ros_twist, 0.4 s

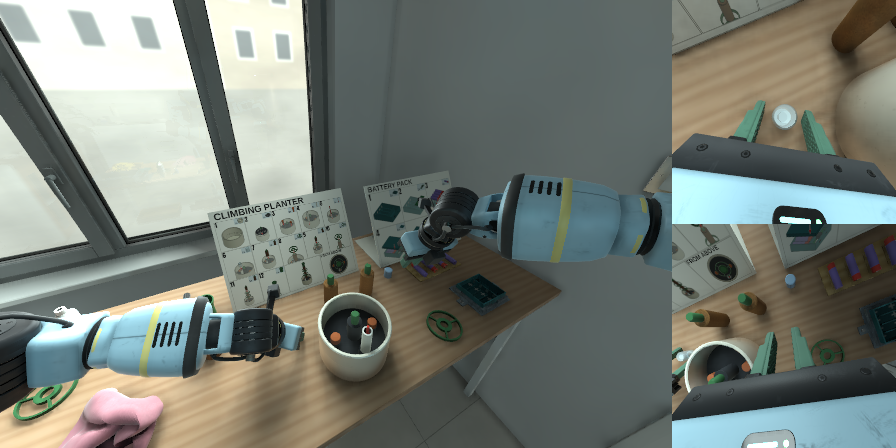R 636 -190 185, 41 12 -90, 27 -96 0, 22. L 545 120 19, 52 -14 -84, -25 -97 1, 52. Base. Camera 189 0 567, 86 0 -52, 0 -100 0

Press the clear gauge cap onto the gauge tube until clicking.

right_twist: {linear: {x: 0.000, y: 0.000, z: 0.000}, angular: {x: 0.00, y: 0.00, z: 0.00}}
right_gripper: {position: 0.022}
left_twist: {linear: {x: 0.000, y: 0.000, z: 0.000}, angular: {x: 0.00, y: 0.00, z: 0.00}}
left_gripper: {position: 0.000}
cmd_vel: {linear: {x: 0.000, y: 0.000}, angular: {z: 0.000}}
